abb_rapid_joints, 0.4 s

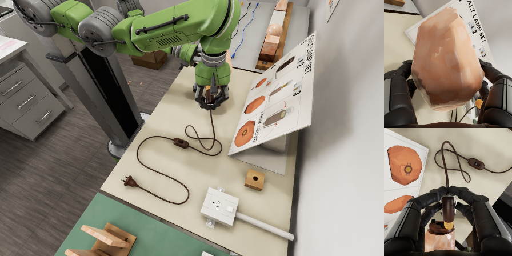R joints -4 14 51 45 124 142 -74, 590 -159 169, 0 0 -100, -92 -38 0, 2, tips 18 -9 147, 18 9 147, -18 20 148, -18 -20 149. L joints -36 -23 21 97 107 47 19, 548 40 152, 97 1 -26, 22 -54 81, 90, tips 19 55 147, 18 -51 146, -18 -58 147, -18 57 148. Torso joints 816. Base. Camera 703 -540 590, -25 52 -82, 92 38 -4
T_ROB_R: MoveAbsJ [-4.4,14.1,51.3,44.7,124.3,142.3,-73.8], vmax, fine, tool0;
T_ROB_R: g_MoveTo 1.8;
T_ROB_R: Set_thumb [18.0,-8.8,146.5];
T_ROB_R: Set_index [18.4,9.0,146.8];
T_ROB_R: Set_middle [-18.4,19.9,148.4];
T_ROB_R: Set_ring [-18.4,-19.5,148.5];
T_ROB_L: MoveAbsJ [-35.6,-22.6,20.6,96.9,107.0,47.2,18.6], vmax, fine, tool0;
T_ROB_L: g_MoveTo 89.5;
T_ROB_L: Set_thumb [18.8,54.8,146.8];
T_ROB_L: Set_index [18.4,-50.7,146.3];
T_ROB_L: Set_middle [-18.4,-57.8,146.8];
T_ROB_L: Set_ring [-18.4,57.0,148.0];
Set_torso [815.9];
Set_base [0.0,0.0,0.0];

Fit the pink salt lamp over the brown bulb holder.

T_ROB_R: MoveAbsJ [-4.8,13.5,51.8,45.1,124.0,142.7,-73.7], vmax, fine, tool0;
T_ROB_R: g_MoveTo 0.7;
T_ROB_R: Set_thumb [18.0,-8.3,146.4];
T_ROB_R: Set_index [18.4,8.3,146.2];
T_ROB_R: Set_middle [-18.4,7.9,144.7];
T_ROB_R: Set_ring [-18.4,-6.9,144.4];
T_ROB_L: MoveAbsJ [-40.3,-22.5,17.2,100.8,100.2,52.2,43.9], vmax, fine, tool0;
T_ROB_L: g_MoveTo 74.6;
T_ROB_L: Set_thumb [18.5,26.9,146.0];
T_ROB_L: Set_index [18.4,-8.4,140.2];
T_ROB_L: Set_middle [-18.4,-8.9,141.0];
T_ROB_L: Set_ring [-18.4,12.4,143.3];
